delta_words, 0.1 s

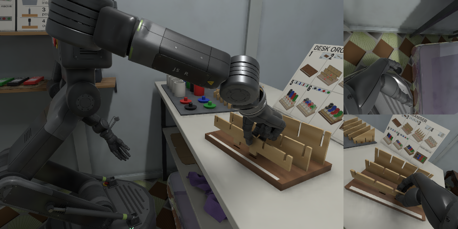R 202 269 540, -6 96 27, 91 -6 42, 0, tips 16 40 124, 24 54 125, 6 55 125, -10 43 56, -22 42 51. L -261 681 1217, 78 48 -41, 15 -77 -62, 96, tips 15 12 123, 21 -106 124, 4 -106 125, -13 -107 122, -28 -104 102. Base. Camera 1091, 0 34 94, 100 1 0

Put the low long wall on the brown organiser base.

R down 6 tipnear 1t503516494i498491496m500493497r500499500l500500500 L right 0t500500500i500500500m500500500 B500500500
